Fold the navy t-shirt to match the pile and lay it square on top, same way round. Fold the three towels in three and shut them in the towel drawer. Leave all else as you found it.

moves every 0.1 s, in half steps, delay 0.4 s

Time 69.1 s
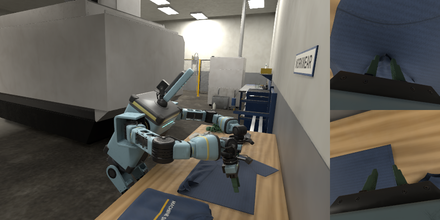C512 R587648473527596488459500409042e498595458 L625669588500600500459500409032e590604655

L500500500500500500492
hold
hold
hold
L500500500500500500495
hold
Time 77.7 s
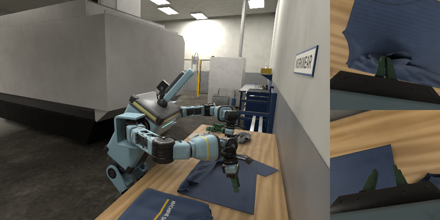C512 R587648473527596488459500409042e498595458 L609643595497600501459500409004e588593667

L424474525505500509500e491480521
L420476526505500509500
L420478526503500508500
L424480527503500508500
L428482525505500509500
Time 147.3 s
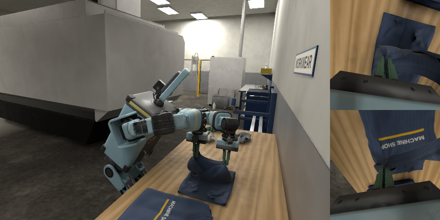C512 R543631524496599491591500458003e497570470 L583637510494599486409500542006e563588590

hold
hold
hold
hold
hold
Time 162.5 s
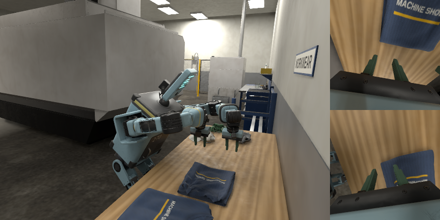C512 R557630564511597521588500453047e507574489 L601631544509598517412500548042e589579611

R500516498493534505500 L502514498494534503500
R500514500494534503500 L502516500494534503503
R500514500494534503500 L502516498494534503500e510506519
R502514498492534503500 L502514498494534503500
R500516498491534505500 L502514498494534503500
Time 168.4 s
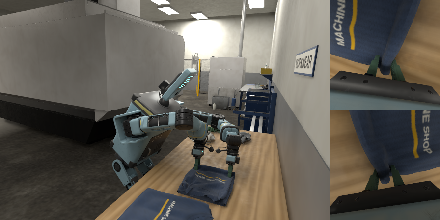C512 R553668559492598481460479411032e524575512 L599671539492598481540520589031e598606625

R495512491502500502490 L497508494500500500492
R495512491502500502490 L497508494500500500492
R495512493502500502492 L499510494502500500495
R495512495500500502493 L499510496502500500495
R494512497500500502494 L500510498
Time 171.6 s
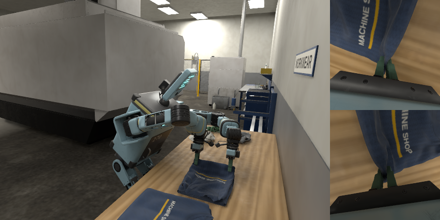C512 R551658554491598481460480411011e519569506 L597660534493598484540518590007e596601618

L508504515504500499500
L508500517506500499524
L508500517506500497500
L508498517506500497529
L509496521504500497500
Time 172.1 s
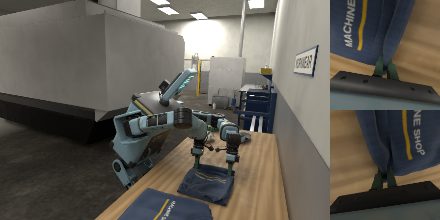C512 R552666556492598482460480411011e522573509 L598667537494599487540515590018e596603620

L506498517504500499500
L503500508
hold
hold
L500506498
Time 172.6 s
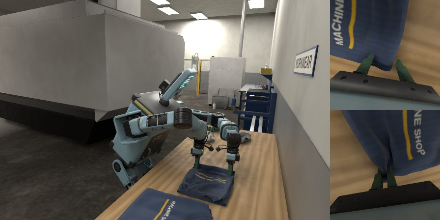C512 R552666556492598482460480411011e522573509 L601667542497600492541509591064e597602622

L498512498
L496516498
L498514498
L498514500
L498514500
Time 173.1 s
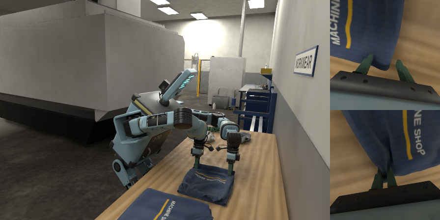C512 R552666556492598482460480411011e522573509 L601667543497600493541508591064e597602622

hold
hold
hold
hold
L498506498500500500493
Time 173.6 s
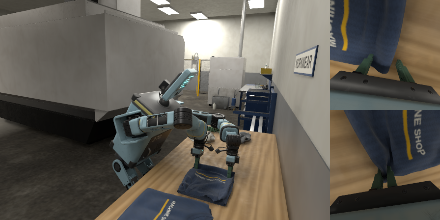C512 R552666556492598482460480411011e522573509 L600671542497600493541508591064e597605622

L497506494500500500487
L497506494
L497506496502500500494
L495506493
L497508496502500498491
L497506494
L499508496504498501494
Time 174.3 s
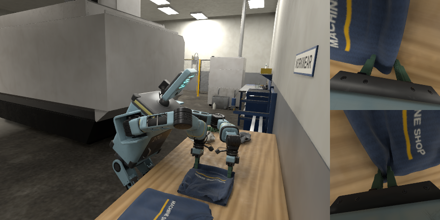C512 R551666556492598482460480411011e522573509 L600671541497600492541509591051e597605621

L497508496
L497508496502500500493
L497508494
L497508496502500500490
L495508493502500500490
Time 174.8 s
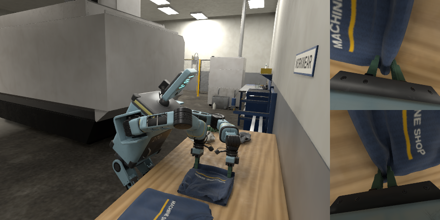C512 R551666556492598482460480411011e522573509 L599671539497600492540509591031e596605619

L497510494502500500492
L497508494500500500492e497496492
L497510496500500500495
L498510498500500500495
hold
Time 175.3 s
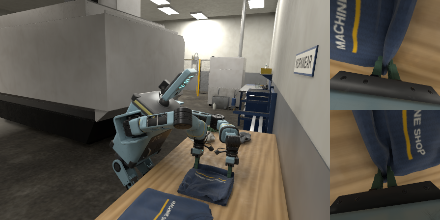C512 R551666556492598482460480411011e522573509 L598671538497600493540508591015e595605617

hold
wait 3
R499484494 L497488494498500502500
R495468489 L495468489496500503500
R495462489 L495456489494500503500
R495462489 L495452489494500503500
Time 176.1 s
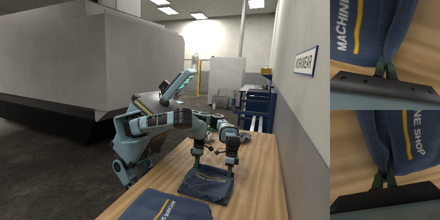C512 R551666556492598481460480411011e522573509 L598671537497600492540509591007e595604616

R495460489 L497450490494500503500
R495462489e481472490 L497450490492500503500
R495462489 L495452489492500503500
R495464491 L495456489494500503500
R497478494 L497472494
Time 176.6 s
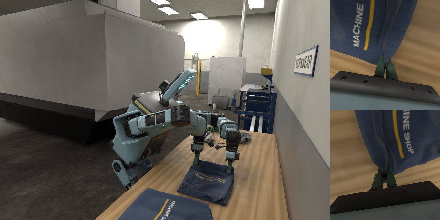C512 R550657554492598482460480411011e519569506 L597661534494599487540514591007e595601617

L498490498498500502500
hold
hold
hold
hold
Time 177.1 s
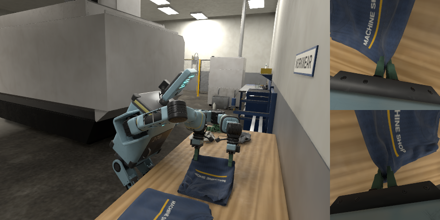C512 R549649552492598482460480411011e515563504 L596650532492598482540519590007e596597617

R497476494498496502500 L499478496498498500500e500482500
R494454487498494502500 L495454489496494501500e498472500
R490444485498494502500 L493442489496494501500e496470498
R490446483496494501500 L495446489496494501500
R494450483496492501500 L499450492496494501500
R496450483496492501500 L499450494496494501500
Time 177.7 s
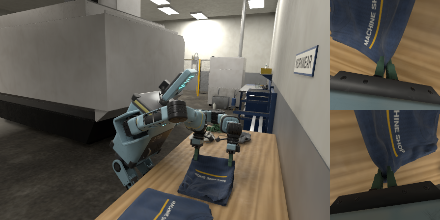C512 R549647551491598481461479410011e514563503 L596649532492598481539520590007e596595618

R496450483496494503500e483486492 L499448494496492501500
R496450483496494503500e486498486 L499450496496492501500
R496454483496492501500e485496488 L501454496496494501500
R498456484496492501500 L502456496496494503500
R500454484494494501500 L501454496496494503500
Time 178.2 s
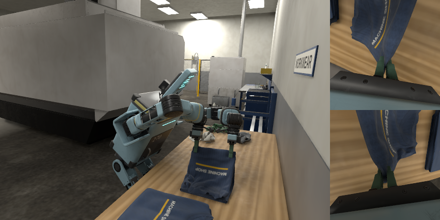C512 R547633546492597477467476409011e507555501 L595634529492597477533524591007e595589617

R500456484494494501500 L500456498494492501500
R500458482494488501500 L502458498492488501500
R503460480492484503500 L506458499492484501500e500476512
R505458480490484503500 L508458501492484501500
R505458480490484501500 L509458505490484501500
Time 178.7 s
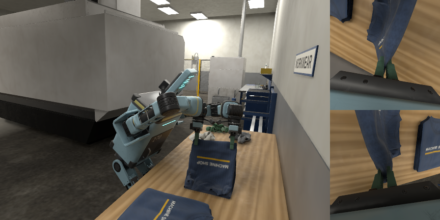C512 R546619542492596473473472408011e503553498 L595621528491596473527528592007e594583617

R505458478490482501500 L509458507490482501500
R507458477490482501500 L511458507490482499500
R509460477490482501500 L513462508490484499500
R511462477490484501500 L513462510490484501500
R513464475490484501500e485484506 L515462512490482501500
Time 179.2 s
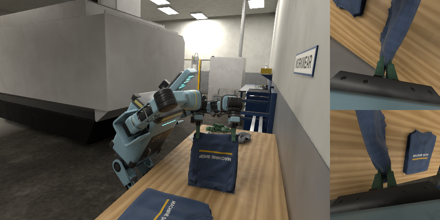C512 R547608537495593465485464408011e499548499 L597609528495593465514536592007e594578620

R515466476490482501500e487486504 L515466512490482501500e503482525
R515466478490482501500 L517468512490484501500
R517470478490482499500 L517470510490484501500
R519474478490482501500 L517474510490482501500
R521476480490484501500 L515474508490482501500
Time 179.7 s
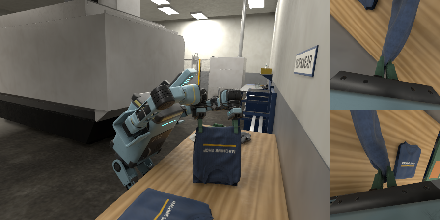C512 R550597530501590456500456410011e495545499 L600599530502590456500544590007e595574626

R524478483490482499500 L515478508492482499500
R527480481492482497500 L519480510494482497500
R529482480492482497500 L519482508494482497500
R531484480492482497500 L521482509492482497500
R535484478494480497500 L523484509492482497500
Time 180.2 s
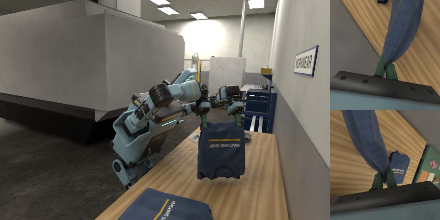C512 R555589524508586449515449415011e494543499 L605591533509585449485552584007e596571632

R537484477494480497500e496500498 L525484509494482497500
R537484477492482497500 L525484507494482497500
R539484477492482497500 L527484508494480497500
R541486477494482497500 L527484508492480497500e497486510
R542488475494482497500 L528486506492482497500
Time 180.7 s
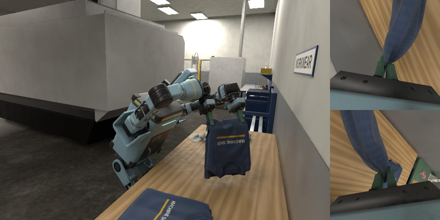C512 R563584519520582446527443422011e494544498 L610586536520582446473557577007e596569636

R542488475493480495500 L526488505494482497500
R540488475493480495500 L526488503494482497500
R539490477492482497500e512526485 L524490503492482497500
R539492477494482497500e514526486 L522492501492482497500
R539494477494482497500e505516491 L522494501494480497500
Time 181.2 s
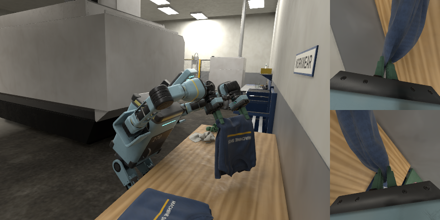C512 R574580512530579446538438431011e495546498 L618582537531578446462562568007e596566638

R537494477493482495500 L520494499495482495500
R535498478495484495500 L517494496495484495500
R535496478496486498500 L517494496494486497500
R535496478496488498500 L517498496496488498500
R535498482497488496500 L519498496497488496500
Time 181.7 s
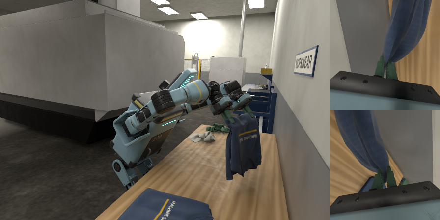C512 R585578505542575448547433442011e497550495 L624580538542575448453567558007e595565638

R533498482497486496500 L517496494497488496500
R531496480495486495500 L517496494496488498500
R531498480497488496500 L517498494496488498500
R533498480496488498500e506506501 L517498494497488496500
R533498480496488498500 L517498492497488496500
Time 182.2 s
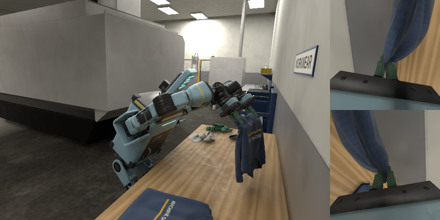C512 R595577500551571452552430451011e499554493 L629579537551571452448570549007e594564635

R533498482497488496500 L517498492497488496500
R533498482497488496500 L515498492497486496500
R531498482497488496500 L515498492496488498500
R517498490 L509498495
hold
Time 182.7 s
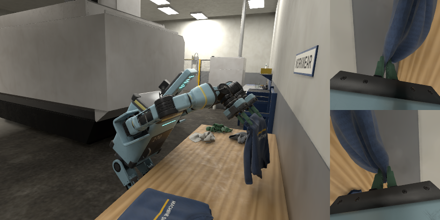C512 R604577494558568456555427459011e501557493 L634578535559568456446573541007e593563632

R500498502 L500498502500498500500
hold
hold
R500500498498498500500
L500500500
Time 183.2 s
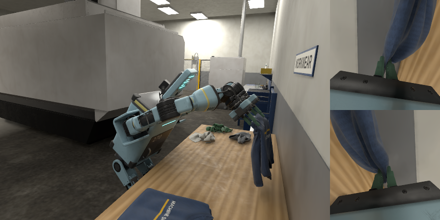C512 R610576491563566459555425464011e503559493 L637578533563566459444575536007e592563628

hold
hold
hold
hold
hold
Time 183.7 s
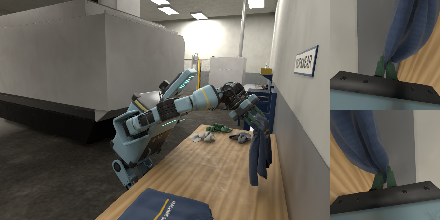C512 R610576490563566459556425465011e503560493 L637578534563566460444575535007e592563628

hold
hold
hold
hold
hold
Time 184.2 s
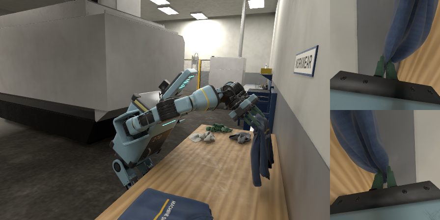C512 R610576490563566459556425465011e503560493 L637578534563566460444575535007e592563628

hold
hold
hold
B500498500
B499496501
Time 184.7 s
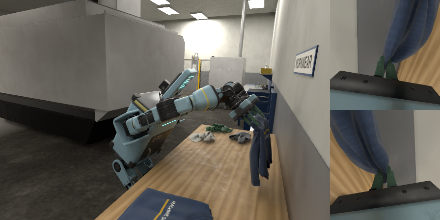C512 R610576490563566459555425465011e503560493 L637578534563566460444575535007e592563628

B498493501
B498491501
B498488501
B497486502
B497484502
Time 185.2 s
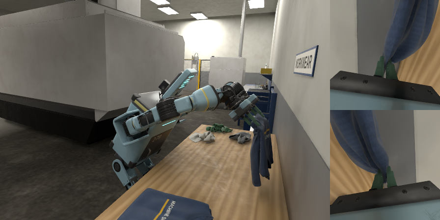C512 R609576490563566459556425465011e502559492 L637578533563566460444575535007e591563628

B496482503
B495479503
B495477503
B495475503
B495473504
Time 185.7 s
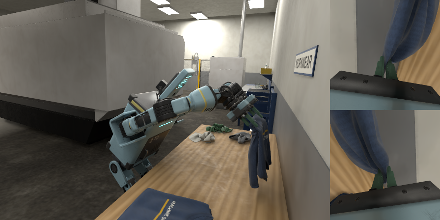C512 R605576486564566460556425465011e498560487 L632578529563566460444575535007e586563623

B494471504
B494470504
B493468504
B493467504
B493466505
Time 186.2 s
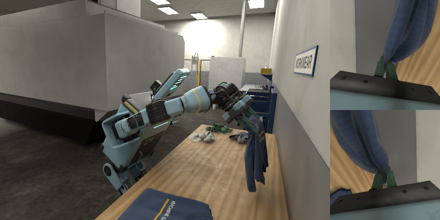C512 R597576478564566461556425466011e490560478 L624578522564566461443575534007e577563615

B493464505
B492463505
B492462505
B492462505
B492461505
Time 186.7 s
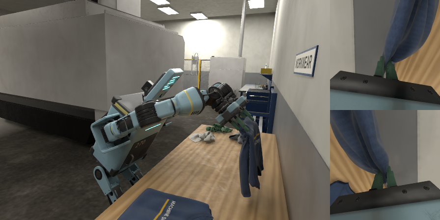C512 R587576467565566462557425467011e480560466 L613578511565566462443575533007e564563604

B492460505
B491460506
B491460506
B492460505
B492461505
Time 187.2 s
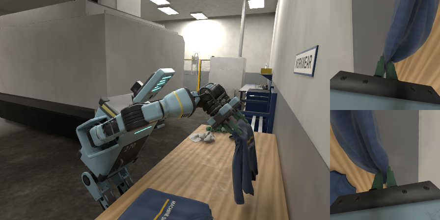C512 R575576454566566463557425468011e468560451 L600578499565566463442575532007e550563591

B492461505
B492461505
B492462505
B492463505
B492464505
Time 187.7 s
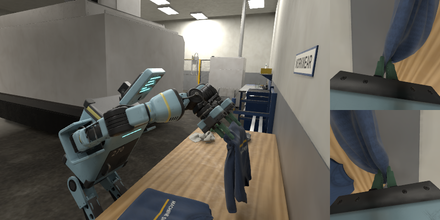C512 R562576440566566464558425469011e456559434 L586578485566566465442575531007e534563576

B493465505
B493466505
B493467504
B494469504
B494471504
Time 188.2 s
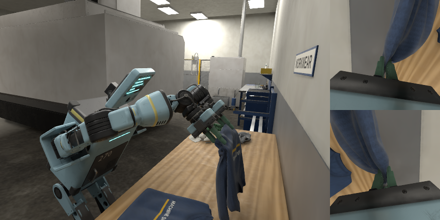C512 R551576427567566466559425470011e444560419 L574578472567566466441575530007e520563562

B494473504
B495474503
B495476503
R500500500 B495479503
B496481503
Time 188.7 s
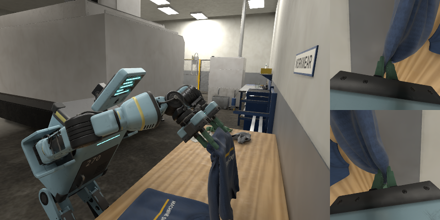C512 R541576415568566467559425471011e435559406 L563578461567566467441575529007e508563550

B497483502
B497485502
B497488502
B498490502
B498492501
